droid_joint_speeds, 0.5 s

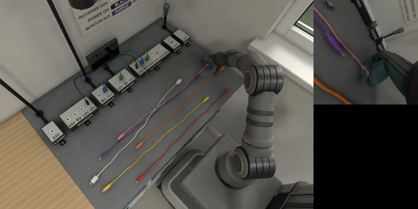R joints 39 42 -8 93 -108 -23 69, 473 -354 804, 0 -24 -97, 100 -1 0, 2, tips 15 27 90, 16 48 91, 5 37 58. Torso joints 493. Base. Camera 213 326 1655, 29 -34 -90, -69 -72 5

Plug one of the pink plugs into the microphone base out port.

[-0.24, -0.25, -0.30, -0.02, -0.36, -0.23, 0.49, 1.00, 0.000, 0.000, 0.000, 0.000, 0.000, 0.000, 0.000, 0.000, -0.005, 0.000, 0.000, 0.000, 0.000]
